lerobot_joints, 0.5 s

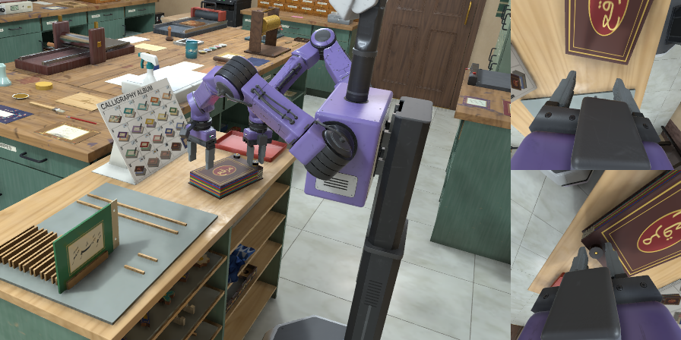R joints 134 44 30 127 -62 -60 -57, 395 -210 869, 0 1 -100, 69 72 1, 35. L joints 124 0 42 82 -20 -66 -42, 519 -2 923, -2 -5 -100, -94 34 0, 71. Torso joints 731. Base. Camera -96 1331 1614, 27 -86 -44, -94 -34 8
{"right_j1.pos": 133.5, "right_j2.pos": 43.7, "right_j3.pos": 29.6, "right_j4.pos": 126.9, "right_j5.pos": -61.7, "right_j6.pos": -60.3, "right_j7.pos": -57.5, "right_grip.pos": 37, "left_j1.pos": 123.8, "left_j2.pos": 0.2, "left_j3.pos": 42.3, "left_j4.pos": 81.8, "left_j5.pos": -20.4, "left_j6.pos": -66.4, "left_j7.pos": -41.9, "left_grip.pos": 75, "t1.pos": 730.7, "forward.pos": 0.0, "left.pos": 0.0, "turn_left.pos": 0.0}

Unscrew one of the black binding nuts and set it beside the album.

{"right_j1.pos": 140.3, "right_j2.pos": 32.2, "right_j3.pos": 21.0, "right_j4.pos": 126.9, "right_j5.pos": -54.9, "right_j6.pos": -47.7, "right_j7.pos": -2.9, "right_grip.pos": 37, "left_j1.pos": 123.9, "left_j2.pos": 0.3, "left_j3.pos": 42.3, "left_j4.pos": 81.9, "left_j5.pos": -20.4, "left_j6.pos": -66.5, "left_j7.pos": -41.9, "left_grip.pos": 75, "t1.pos": 729.7, "forward.pos": 0.0, "left.pos": 0.0, "turn_left.pos": 0.0}
